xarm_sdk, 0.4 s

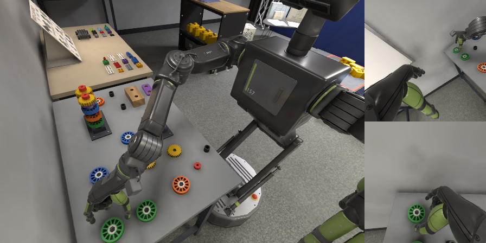R 696 64 54, 16 37 -92, 91 -41 0, 49, tips 15 3 124, 15 91 125, 6 44 74, -10 40 66, -21 39 60. L 417 327 308, 0 0 -100, -100 0 0, 96, tips 15 12 123, 21 -106 124, 4 -106 125, -13 -107 122, -28 -104 102. Base. Camera 638 262 565, -42 -57 -71, -85 53 7
right.set_servo_cartesian([696.5, 64.3, 53.9, -179.8, -23.7, 65.9])
right.set_gripper_position(437)
right.move_thumb(14.9, 3.1, 124.4)
right.move_index(15.1, 90.8, 125.2)
right.move_middle(6.0, 44.0, 74.5)
right.move_ring(-9.7, 40.4, 65.8)
right.move_little(-21.2, 39.3, 59.6)
left.set_servo_cartesian([417.4, 327.4, 307.9, 179.8, -0.2, -90.0])
left.set_gripper_position(850)
left.move_thumb(15.1, 12.0, 123.1)
left.move_index(21.1, -105.6, 124.2)
left.move_middle(4.0, -106.2, 125.3)
left.move_ring(-12.5, -106.9, 121.5)
left.move_little(-28.1, -104.4, 102.2)
base.move(0.0, 0.0, 0.0)

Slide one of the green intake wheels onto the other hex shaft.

right.set_servo_cartesian([699.9, 70.3, 45.1, -179.7, -24.2, 65.3])
right.set_gripper_position(435)
right.move_thumb(14.9, 3.2, 124.5)
right.move_index(14.4, 90.9, 125.9)
right.move_middle(6.0, 44.0, 74.6)
right.move_ring(-9.7, 40.0, 65.3)
right.move_little(-21.0, 39.4, 59.7)
left.set_servo_cartesian([417.4, 327.3, 308.0, 179.8, -0.1, -90.0])
base.move(-0.1, -0.1, 0.0)
